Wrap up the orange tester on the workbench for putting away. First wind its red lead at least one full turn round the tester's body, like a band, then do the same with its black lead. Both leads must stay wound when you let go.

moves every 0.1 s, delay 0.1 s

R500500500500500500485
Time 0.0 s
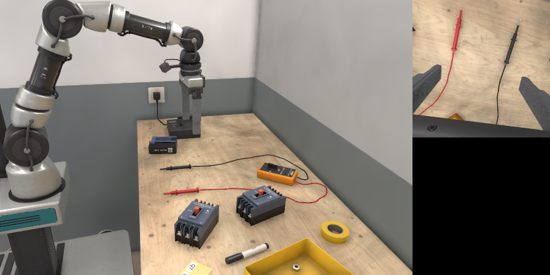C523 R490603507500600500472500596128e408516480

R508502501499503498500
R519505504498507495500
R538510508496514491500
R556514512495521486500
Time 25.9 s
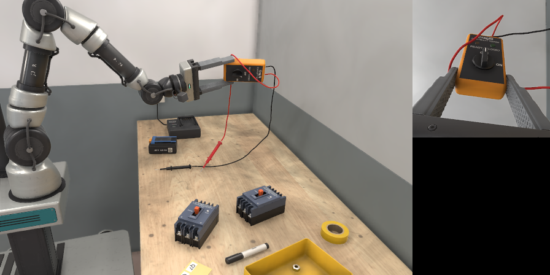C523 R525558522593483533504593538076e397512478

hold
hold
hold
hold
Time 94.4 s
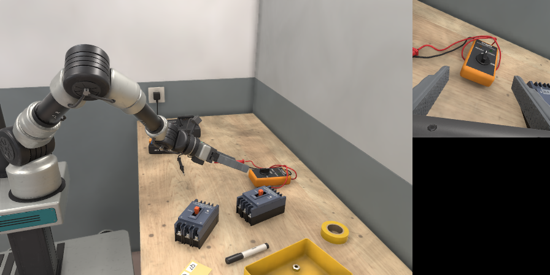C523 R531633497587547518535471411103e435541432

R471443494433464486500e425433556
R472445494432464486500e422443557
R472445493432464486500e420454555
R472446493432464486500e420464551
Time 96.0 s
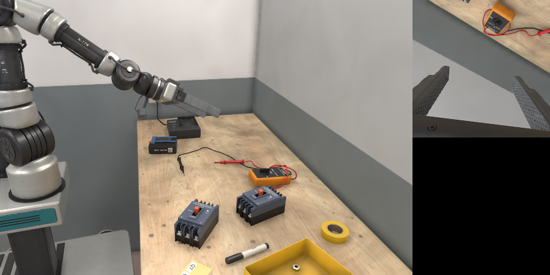C523 R507587492586547518461540583103e370508474

R504509501446471489500
R508515501456476491500e517500504
R510519502464480492500e523500499
R511521502468482493500
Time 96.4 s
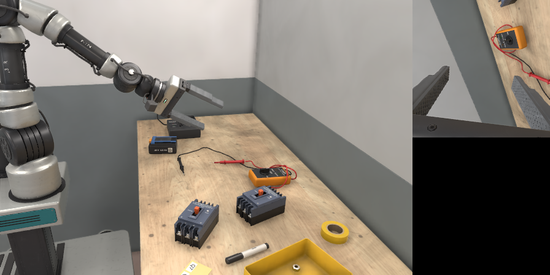C523 R508590493586547518449580532103e372509476

R509519502474486494500
R508515502481490496500
R506510501486493497500
R506509501489494497500
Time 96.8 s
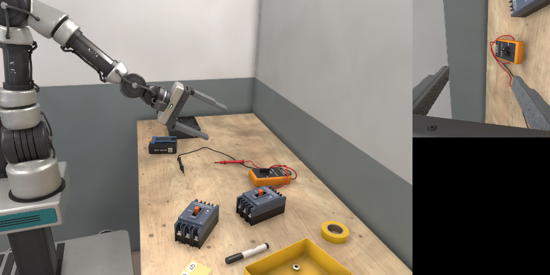C523 R511596493586547518452588503103e379508474

R505509501490494498500
R505511501490494498500
R505511502490494498500
R505511502490495498500
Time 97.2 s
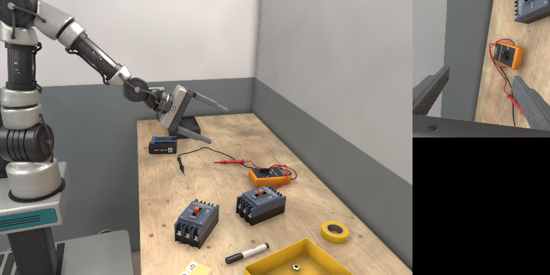C523 R513598493587547518454588490103e383509475

R505511502490495498500
R505511501490495498500
R505511501490494498500
R506511501491495498500
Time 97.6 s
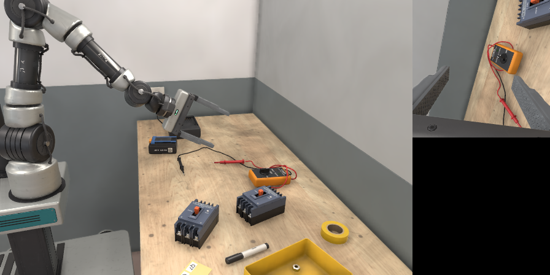C523 R514601494587547517457588478103e386510483

R506511501491495498500e511505515
R508515502486492497500e516508520
R516530503471484494500e531521545
R524547505455476491500
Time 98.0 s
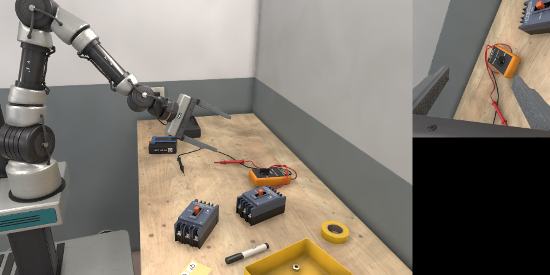C523 R516605494587546518462585465103e389512488

R530561507443470489500
R533566507439467488500
R532563506439467488500
R530556506443469489500
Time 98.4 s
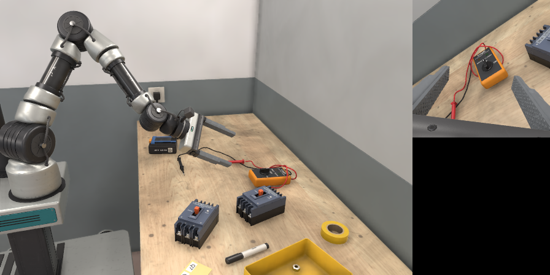C523 R525622496587547517488553416103e404528513

R524544505453474491500
R518531504465480493500
R511518502478488495500
hold
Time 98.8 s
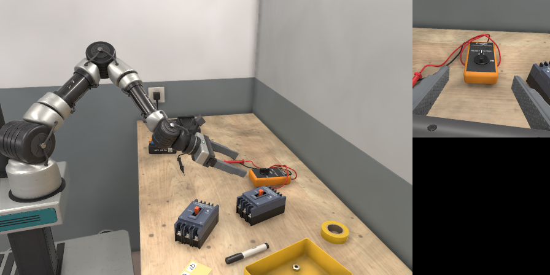C523 R533635498586547518517507402103e414552532

R502503501
hold
hold
hold
